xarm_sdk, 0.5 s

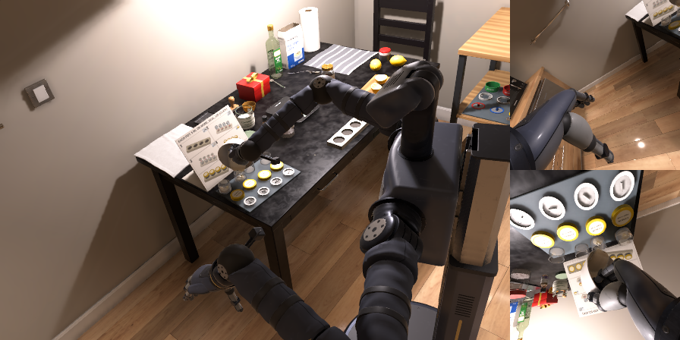R 683 -322 917, 35 -94 -6, 48 23 -85, 0, tips 15 39 124, 21 54 124, 4 50 125, -12 49 122, -28 52 108. L 430 399 1028, 0 0 -100, -99 17 0, 96, tips 15 12 123, 21 -106 124, 4 -106 125, -13 -107 122, -28 -104 102. Base. Camera -2 895 1875, 38 -69 -61, -92 -37 -15
right.set_servo_cartesian([682.5, -321.9, 917.3, -94.0, 32.0, -161.9])
right.set_gripper_position(0)
right.move_thumb(14.8, 39.1, 124.2)
right.move_index(20.7, 54.5, 124.4)
right.move_middle(3.8, 50.1, 125.1)
right.move_ring(-12.4, 49.4, 121.8)
right.move_little(-27.9, 51.6, 108.0)
left.set_servo_cartesian([430.5, 399.4, 1028.3, -180.0, 0.0, -99.8])
left.set_gripper_position(850)
left.move_thumb(15.1, 12.0, 123.1)
left.move_index(21.1, -105.7, 124.2)
left.move_middle(4.0, -106.2, 125.3)
left.move_ring(-12.5, -106.9, 121.5)
left.move_little(-28.1, -104.4, 102.2)
base.move(0.0, 0.0, 0.0)

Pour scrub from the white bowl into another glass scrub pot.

right.set_servo_cartesian([681.3, -314.4, 917.9, -87.3, 30.8, -161.1])
right.set_gripper_position(3)
right.move_thumb(11.9, 64.0, 112.8)
right.move_index(20.1, 43.4, 120.0)
right.move_middle(4.3, 44.3, 122.2)
right.move_ring(-11.4, 44.4, 119.5)
right.move_little(-28.3, 50.4, 107.5)
left.set_servo_cartesian([430.1, 399.6, 1028.3, -179.9, 0.0, -99.8])
